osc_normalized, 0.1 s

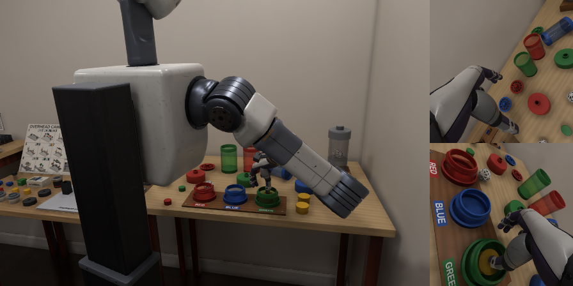R 464 -148 875, 1 0 -100, 50 87 0, 59, tips 15 10 124, 23 84 126, 6 84 125, -10 40 66, -22 39 59. L 507 222 1094, 3 -1 -100, -97 26 -3, 96, tips 15 10 124, 24 -103 125, 6 -104 125, -10 -40 66, -21 -39 59. Base. Camera -520 -517 1391, 83 47 -30, 48 -87 -5

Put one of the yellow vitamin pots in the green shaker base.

[0.000, 0.000, 0.031, 0.000, 0.000, 0.000, -0.22, 0.000, 0.000, 0.000, 0.000, 0.000, 0.000, 0.000, 0.000, 0.000, 0.000, 0.000, 0.000, 0.000, 0.000, 0.000, 0.000, 0.000, 0.000, 0.000, 0.000, 0.000, -1.00, 0.000, 0.000, 0.000, 0.000, 0.000, 0.000, 0.000, 0.000, 0.000, 0.000, 0.000, 0.000, 0.000, 0.000, 0.000, 0.000, 0.000, 0.000]
